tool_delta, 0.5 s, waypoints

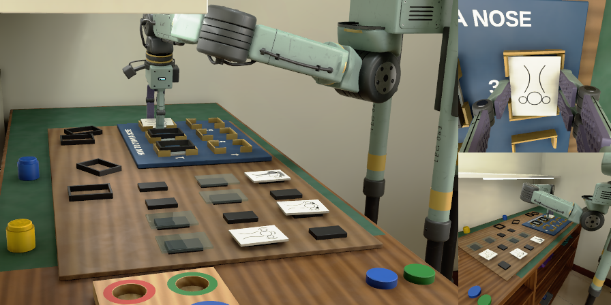R -168 364 1579, -5 98 18, -27 -19 95, 55. Base. Camera 1209, 1 27 96, 100 -2 0

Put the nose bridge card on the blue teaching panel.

R500500500500500500515 B500500500
